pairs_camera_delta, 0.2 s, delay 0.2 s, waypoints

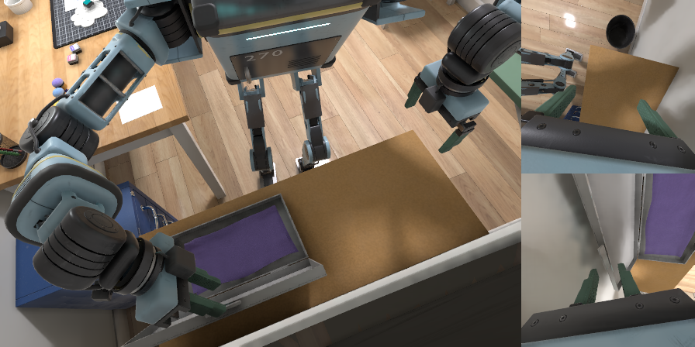R -73 190 464, 62 51 59, -27 -57 78, 36. L 340 -101 611, 11 42 90, 35 83 -43, 110. Base. Camera 717, -11 -42 -90

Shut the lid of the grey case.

R: position x=+8 y=+24 z=+22 rotation rx=+0.3 ry=-0.5 rz=+0.5 grip=-3 | L: position x=+0 y=+0 z=+1 rotation rx=-0.3 ry=+0.2 rz=-0.1 | base forward=+1 left=+0 turn_left=+0.0
